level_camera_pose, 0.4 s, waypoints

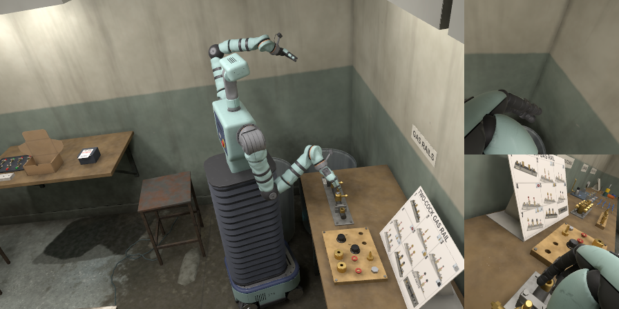R 342 1171 1458, 42 90 6, 13 0 -99, 24, tips 13 14 104, 13 65 105, 6 37 62. L 244 690 2020, 76 53 -37, -20 -36 -91, 81, tips 13 10 103, 18 -89 104, 3 -89 105. Base. Camera 1287, -8 53 85, 99 16 0
R586793615542590506513500401024t500500500i500500500m500500500 L561672755576553463480464409081t500500500i500500500m500500500 B500500500

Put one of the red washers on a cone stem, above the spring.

R582788596548587505512500401024t500499500m500501499
